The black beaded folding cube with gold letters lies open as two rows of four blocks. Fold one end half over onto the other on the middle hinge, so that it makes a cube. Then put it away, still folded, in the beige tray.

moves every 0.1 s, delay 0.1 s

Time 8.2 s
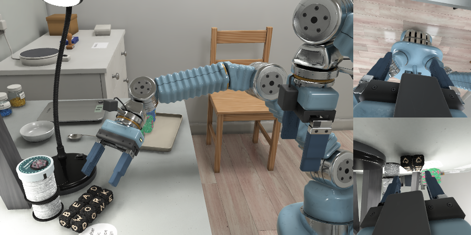C526 R457608388461556427591509459068e559571443 L554577366500600500502500600094e606552315

hold
R501499501
hold
hold
hold
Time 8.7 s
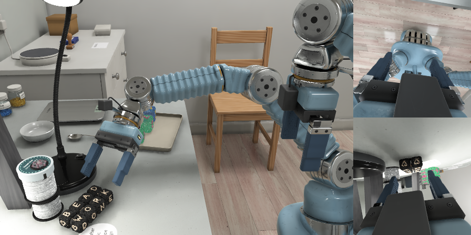C526 R457608389466556425591500459074e557572443 L555577366500600500502500600094e606552315

R501503497500501500497
R500509495500502500497
R500515493500502500500
R499518494500502500497
R499516496
R500511498500500500497
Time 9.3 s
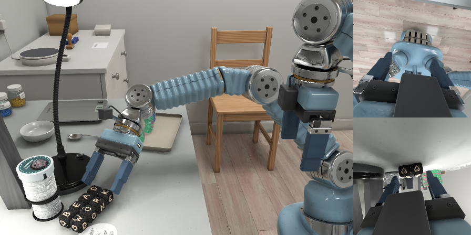C526 R457614387464556426590500456068e557572443 L554577366500600500502500600094e606552315

R500505499
R501501499500500500497
hold
R501498500500500500497
hold
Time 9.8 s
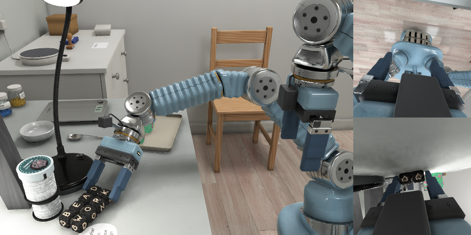C526 R457617387464556426590500456062e556573443 L555577366500600500502500600094e606552315

R501498500500500500497
hold
hold
R505496504
R511493510500499500500
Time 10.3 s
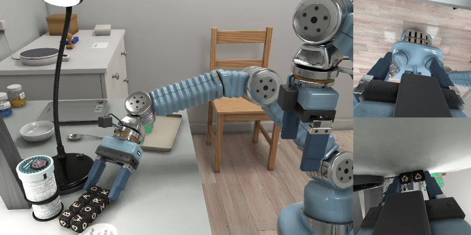C526 R457617387464556426590500456058e556573443 L554577366500600500502500600094e606552315

R518491518503496499500
R521492523507491497500
R521493525511488496500
R520493525513486496500
R519493524514486496500
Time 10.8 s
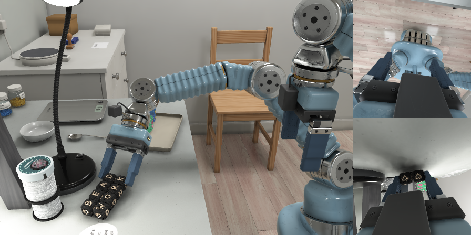C526 R465614396475565428594500467058e560570446 L554577366500600500502500600094e606552315

R518494523514486497500
R517495522514486497500
R517494521514486498500
R516495519515486498500
R516496518515486499500
